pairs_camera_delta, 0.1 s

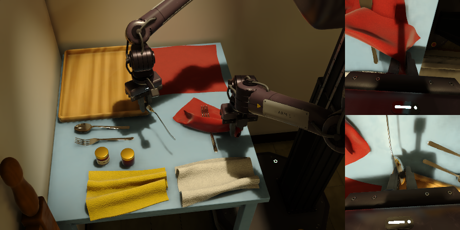R -91 -28 1298, 0 66 75, -86 39 -34, 12. L 208 55 1277, 0 66 75, 99 -9 8, 12. Base. Camera 1039, 0 -66 -75

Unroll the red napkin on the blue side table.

R: position x=+1 y=+6 z=+1 rotation rx=+0.0 ry=+5.8 rz=+6.6 grip=-3 | L: rotation rx=-0.1 ry=-0.1 rz=-0.1 grip=-3 | base forward=+0 left=+0 turn_left=+0.0
